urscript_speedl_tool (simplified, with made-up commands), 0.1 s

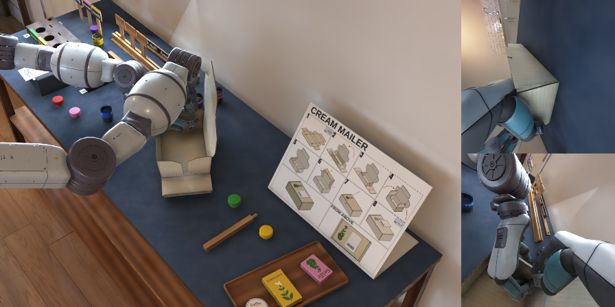R -138 1230 1429, 15 98 -12, -9 13 99, 0, tips 18 46 151, 32 60 152, 6 62 153. L -139 1287 1432, 83 51 22, -20 -9 98, 13, tips 21 -43 152, 30 -79 153, 5 -74 154. Base. Camera 1324, 0 71 70, 100 0 0

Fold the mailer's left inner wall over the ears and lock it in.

right: speedl(in_tool([0.000, 0.000, 0.000, 0.00, 0.00, 0.00]), a=5)
right: rq_move(254)
right: set_thumb([0.011, 0.076, -0.027])
right: set_index([-0.006, -0.059, -0.021])
right: set_middle([0.001, -0.028, -0.015])
left: speedl(in_tool([0.000, 0.000, 0.000, 0.00, 0.00, 0.00]), a=5)
left: rq_move(234)
left: set_thumb([0.004, -0.010, -0.004])
left: set_index([0.000, -0.010, 0.005])
left: set_middle([0.000, 0.000, 0.000])
set_base([0.000, 0.000, 0.00])
